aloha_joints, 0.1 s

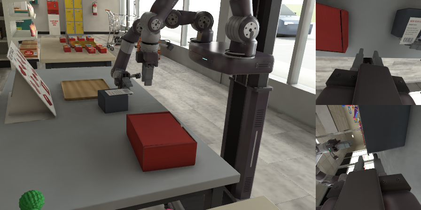R joints 12 87 8 67 -108 -90 107, 468 -60 76, -8 99 -11, 3 -11 -99, 30. L joints 3 15 41 87 13 38 -12, 446 178 181, 1 -14 -99, 2 -99 14, 30. Torso joints 762. Base. Camera 719 1209 472, -28 -90 -34, -96 28 4
[0.052, 0.255, 0.723, 1.516, 0.231, 0.658, -0.212, 0.32, 0.214, 1.516, 0.135, 1.161, -1.887, -1.563, 1.859, 0.32, 0.762, 0.000, 0.000, 0.000]

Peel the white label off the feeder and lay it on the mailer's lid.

[0.052, 0.256, 0.722, 1.515, 0.230, 0.659, -0.210, 0.00, 0.214, 1.516, 0.135, 1.161, -1.887, -1.563, 1.860, 0.00, 0.762, 0.000, 0.000, 0.000]
